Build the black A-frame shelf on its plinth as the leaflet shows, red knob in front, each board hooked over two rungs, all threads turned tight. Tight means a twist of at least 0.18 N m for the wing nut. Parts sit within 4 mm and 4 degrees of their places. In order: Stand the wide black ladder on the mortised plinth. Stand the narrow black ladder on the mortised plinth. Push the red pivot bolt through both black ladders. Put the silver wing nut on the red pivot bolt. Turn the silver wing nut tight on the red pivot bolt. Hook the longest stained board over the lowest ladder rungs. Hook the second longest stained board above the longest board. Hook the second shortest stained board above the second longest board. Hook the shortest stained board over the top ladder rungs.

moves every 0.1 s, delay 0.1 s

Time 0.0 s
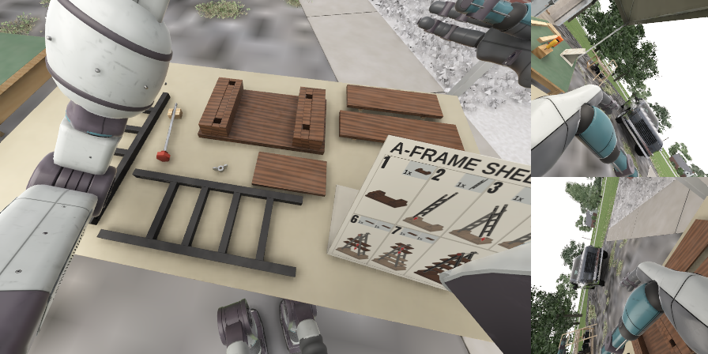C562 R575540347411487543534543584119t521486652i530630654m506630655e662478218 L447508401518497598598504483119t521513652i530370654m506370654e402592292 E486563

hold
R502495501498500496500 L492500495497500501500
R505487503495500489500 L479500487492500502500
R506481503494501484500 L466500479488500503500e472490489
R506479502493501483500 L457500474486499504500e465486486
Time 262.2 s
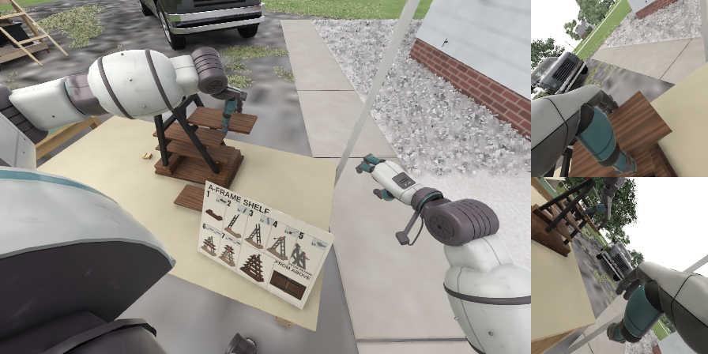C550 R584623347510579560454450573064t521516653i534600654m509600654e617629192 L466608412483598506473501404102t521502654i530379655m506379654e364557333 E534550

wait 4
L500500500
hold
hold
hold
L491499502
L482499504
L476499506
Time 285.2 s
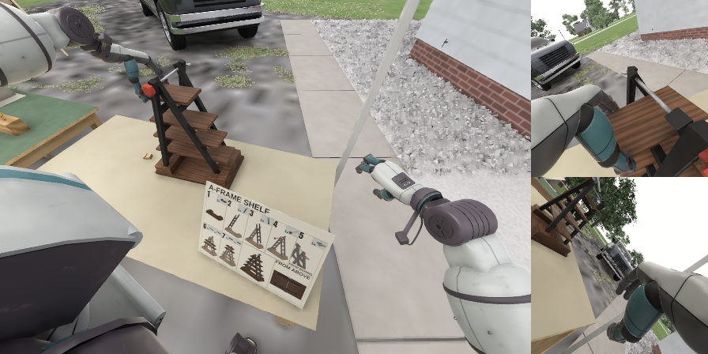C550 R584623348510579560454450573064t521516653i534600654m509600654e617629192 L396589432519598496471501404102t522501653i529378655m506378654e341532302 E534550

L510510497500500500500
L503510499
L500506500
hold
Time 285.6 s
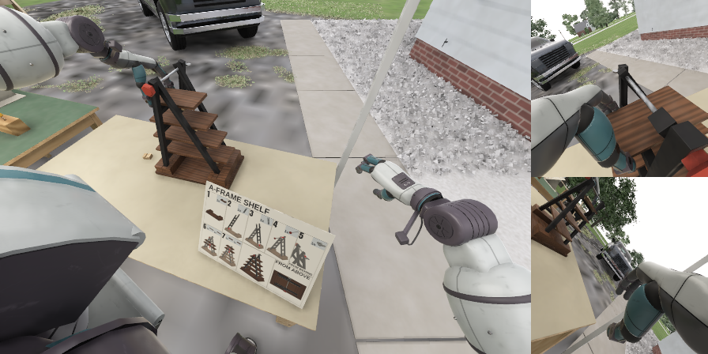C550 R584623348510579560454450573064t521516653i534600654m509600654e617629192 L398592431519598495471501404102t522501653i529378655m506378654e341532302 E534550

L500500500
hold
Lt500480501i500512502m501507501
Lt500493501i500504501m500502500
L499500500t500501500i500499500m500499500
hold
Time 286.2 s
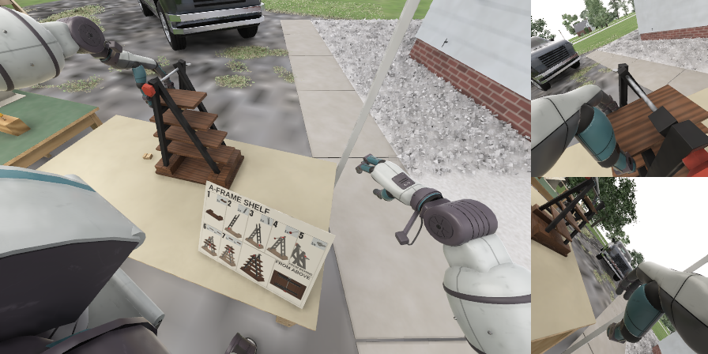C550 R584623348510579560454450573064t521516653i534600654m509600654e617629192 L398592431519598495471501404105t522502653i529377655m506377654e341532302 E534550

L497499501m500499500
L489496503t500500501i499500500m500499500
L480492505t500502500i500500501m500497500
L470488508t500506500i500498500m500494500
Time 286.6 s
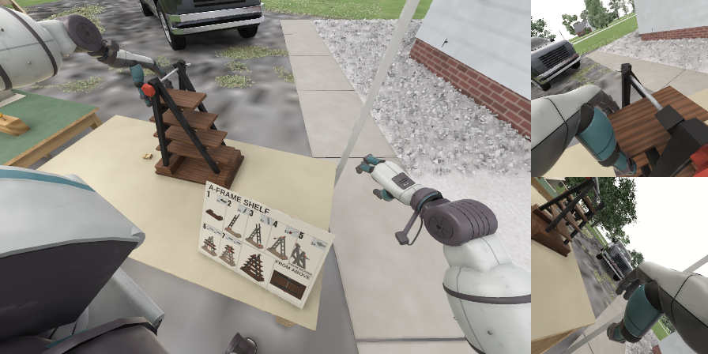C550 R584623348510579560454450573064t521516653i534600654m509600654e617629192 L393591432519598496471501404108t522504654i529375655m506376654e341532302 E534550

L463485510500500501500t500510498i501495499m500494500
L457482512
L455482513e503506506
L458484512
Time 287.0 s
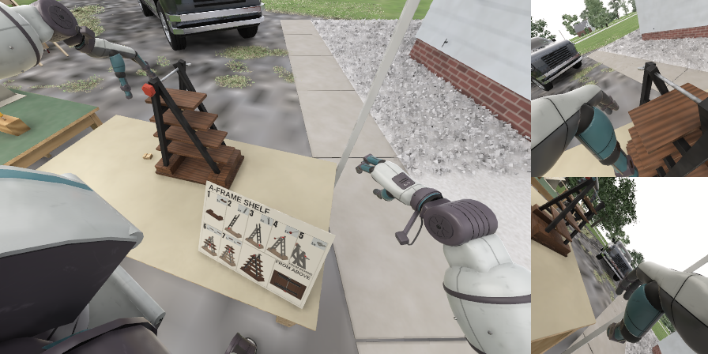C550 R584623348510579560454450573064t521516653i534600654m509600654e617629192 L376583437519598495471501404119t522513652i529371654m505370654e341533303 E534550

L466487509
L481491505
L494497502
hold
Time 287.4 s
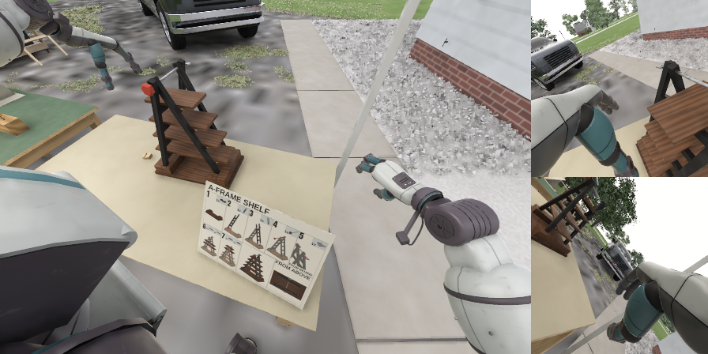C550 R584622347510579560454450573064t521516653i534600654m509600654e617629192 L367579439519598495471501404119t522514652i530371654m505370654e343534305 E534550

hold
hold
hold
hold
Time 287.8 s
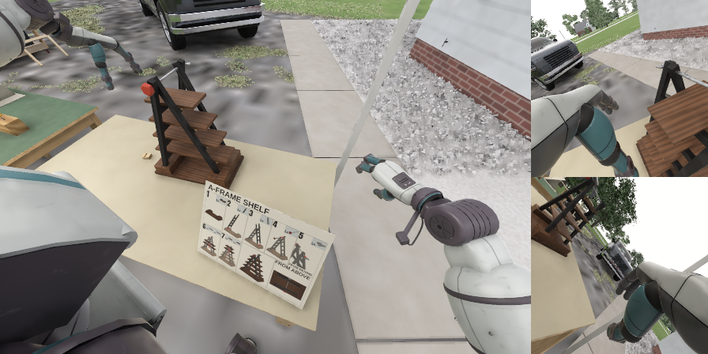C550 R584622347510579560454450573064t521516653i534600654m509600654e617629192 L367579439519598495471501404119t522514652i530371654m505370654e342534305 E534550

hold
hold
hold
hold
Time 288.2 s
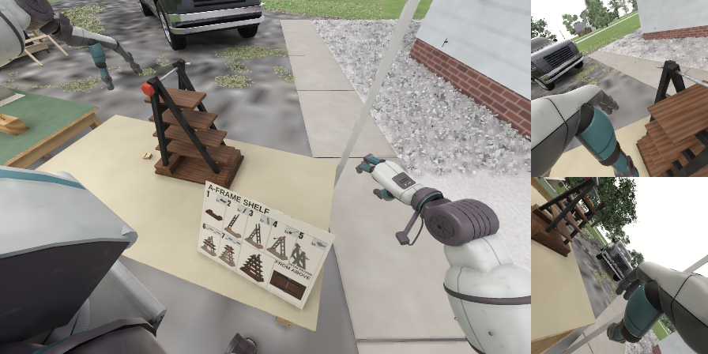C550 R584622347510579560454450573064t521516653i534600654m509600654e617629192 L367579439519598495471501404119t522514652i530371654m505370654e342534305 E534550

hold
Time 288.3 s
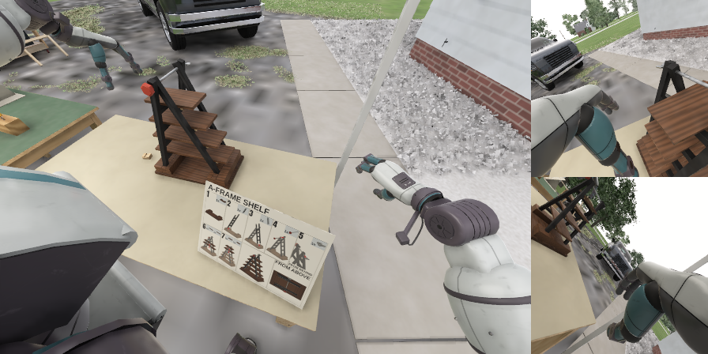C550 R584622347510579560454450573064t521516653i534600654m509600654e617629192 L367579439519598495471501404119t522514652i530371654m505370654e342534305 E534550

hold
hold
hold
hold
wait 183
done
